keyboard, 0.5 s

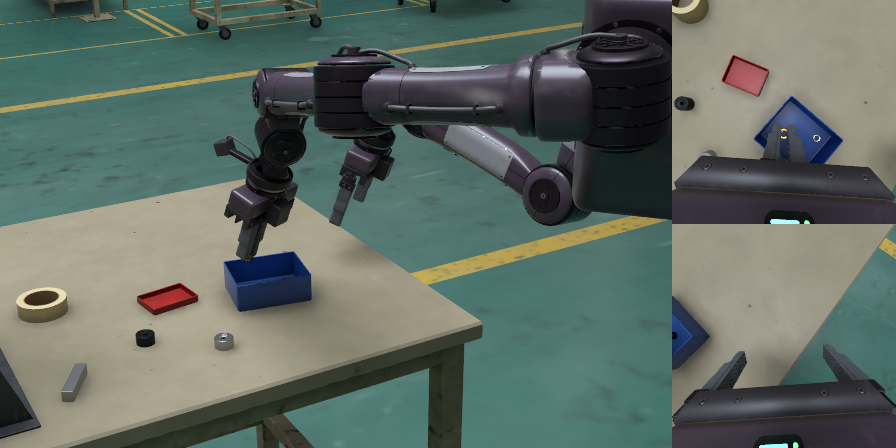R 10 660 1692, -32 94 12, 35 1 94, 110. L -151 649 1486, -29 93 20, 58 1 81, 8. Camera 734, -1 38 93, 100 2 0

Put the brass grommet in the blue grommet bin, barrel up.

L> d3 f1 w17 x2
